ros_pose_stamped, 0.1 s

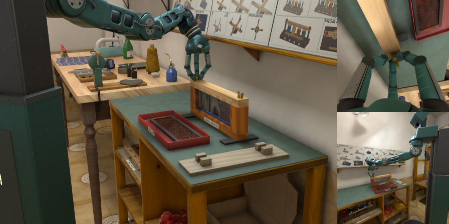R 672 -112 166, 1 0 -100, -2 100 0, 14, tips 0 -12 153, 15 9 153, -13 8 152. Base. Camera -703 -752 481, 83 47 -29, 48 -87 -3
pose: {position: {x: 0.6724, y: -0.1122, z: 0.1660}, orientation: {x: -0.008, y: 1.000, z: -0.002, w: 0.004}}
gripper: {position: 0.0136}
thumb: {thumb_x: 0.0000, thumb_y: -0.0120, thumb_z: 0.1532}
index: {index_x: 0.0154, index_y: 0.0089, index_z: 0.1530}
middle: {middle_x: -0.0134, middle_y: 0.0077, middle_z: 0.1521}
base: {forward: 0.0000, left: 0.0000, turn_left: 0.000}

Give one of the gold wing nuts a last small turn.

pose: {position: {x: 0.6708, y: -0.1101, z: 0.1645}, orientation: {x: -0.005, y: 1.000, z: -0.001, w: 0.002}}
gripper: {position: 0.0163}
thumb: {thumb_x: 0.0000, thumb_y: -0.0135, thumb_z: 0.1531}
index: {index_x: 0.0169, index_y: 0.0099, index_z: 0.1530}
middle: {middle_x: -0.0154, middle_y: 0.0087, middle_z: 0.1520}
